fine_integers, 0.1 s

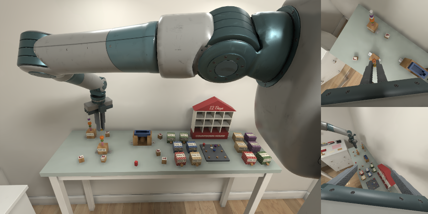R 541 -32 598, 23 72 -65, 91 -40 -13, 128. L 433 724 168, 7 10 -99, 81 -59 0, 13. Base. Camera -265 318 662, 90 11 -43, 13 -99 4
54125,-3203,59805,-20829,-12757,-8445,12800,43312,72361,16806,-27502,-13941,-1707,1308,0,0,0

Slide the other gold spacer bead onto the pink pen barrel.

54125,-3189,59801,-20827,-12747,-8433,12800,43484,72777,16451,-27492,-13960,-1707,1021,4,2,-3
